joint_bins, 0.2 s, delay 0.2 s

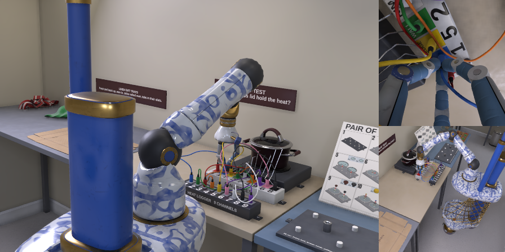R joints 30 54 56 89 -48 63 -74, 575 48 80, 0 1 -100, -36 93 1, 3, tips 0 -11 148, 8 4 147, -8 4 147. Torso joints 561. Base. Camera -775 -555 590, 84 48 -24, 50 -87 4

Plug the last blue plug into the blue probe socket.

129 126 129 128 130 130 127 1 128 129 127 128 128 128 128 128 128 128 128 128 128
